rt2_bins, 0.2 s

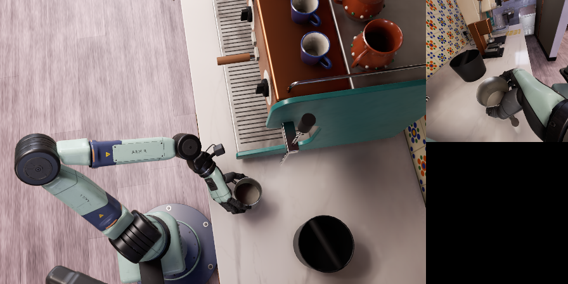R 86 -348 92, -12 -76 -64, -99 16 0, 69, tips 16 10 125, 20 94 126, 4 94 125, -13 90 122, -28 92 108. Camera -90 -236 1296, 28 -4 -96, -19 -98 -2

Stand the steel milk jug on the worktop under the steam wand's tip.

0 128 126 135 128 128 128 112 128 128 129 128 128 128 128 128 128 128 130 128 128 128 128
